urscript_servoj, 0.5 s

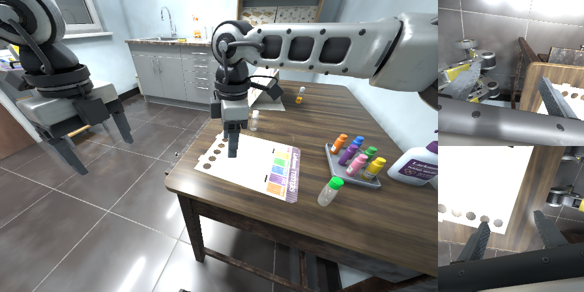R joints 109 4 -96 78 -70 90 -33, 435 44 134, 0 -1 -100, -96 -28 0, 68. L joints 145 69 -122 125 -64 96 -53, 318 279 170, 0 0 -100, 96 -27 0, 90. Torso joints 239. Base. Camera 124 15 374, 77 14 -63, 18 -98 0
servoj([1.9067, 0.0731, -1.6809, 1.3629, -1.2255, 1.5664, -0.5806]) # right
rq_move(96) # right
servoj([2.5314, 1.2063, -2.1287, 2.1866, -1.1155, 1.6814, -0.9272]) # left
rq_move(46) # left
set_torso([0.239])
set_base([0.000, 0.000, 0.0000])

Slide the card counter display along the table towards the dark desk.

servoj([1.8296, -0.1307, -1.7433, 0.9972, -1.2457, 1.5412, -0.4169]) # right
servoj([2.4889, 1.2685, -2.1778, 2.1515, -1.2148, 1.6758, -0.7811]) # left
set_base([0.000, 0.000, -0.0001])
